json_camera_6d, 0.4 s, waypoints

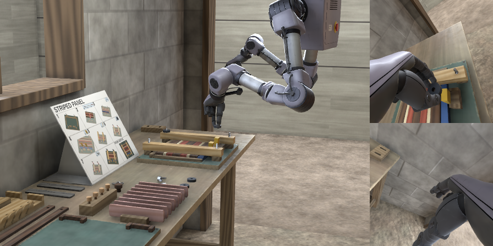R 247 -220 2869, -1 98 20, -88 -10 46, 96, tips 15 -12 123, 26 105 124, 5 106 125, -16 106 122, -40 102 103. L 134 4 2303, -1 98 20, 13 20 -97, 23, tips 15 -29 124, 22 -67 125, 5 -66 125, -12 -43 56, -28 -40 51. Base. Camera 597, 1 -98 -20
{"right": {"position": [0.247, -0.220, 2.869], "rotation": [-0.466, 0.177, -0.867, -0.885, -0.099, 0.455], "gripper": 0.096, "thumb": [0.015, -0.012, 0.123], "index": [0.026, 0.105, 0.124], "middle": [0.005, 0.106, 0.125], "ring": [-0.016, 0.106, 0.122], "little": [-0.040, 0.102, 0.103]}, "left": {"position": [0.134, 0.004, 2.303], "rotation": [0.991, -0.012, 0.135, 0.135, 0.199, -0.971], "gripper": 0.023, "thumb": [0.015, -0.029, 0.124], "index": [0.022, -0.067, 0.125], "middle": [0.005, -0.066, 0.125], "ring": [-0.012, -0.043, 0.056], "little": [-0.028, -0.040, 0.051]}, "base": [0.000, 0.000, 0.000]}

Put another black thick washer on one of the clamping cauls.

{"right": {"position": [0.246, -0.219, 2.869], "rotation": [-0.466, 0.175, -0.867, -0.885, -0.099, 0.455], "gripper": 0.096, "thumb": [0.015, -0.012, 0.123], "index": [0.026, 0.105, 0.124], "middle": [0.005, 0.106, 0.125], "ring": [-0.016, 0.106, 0.122], "little": [-0.040, 0.102, 0.103]}, "left": {"position": [0.178, 0.004, 2.354], "rotation": [0.992, 0.031, -0.120, -0.124, 0.206, -0.971], "gripper": 0.008, "thumb": [0.017, -0.051, 0.117], "index": [0.021, -0.056, 0.122], "middle": [0.005, -0.054, 0.122], "ring": [-0.012, -0.043, 0.056], "little": [-0.027, -0.039, 0.052]}, "base": [0.000, 0.000, 0.000]}
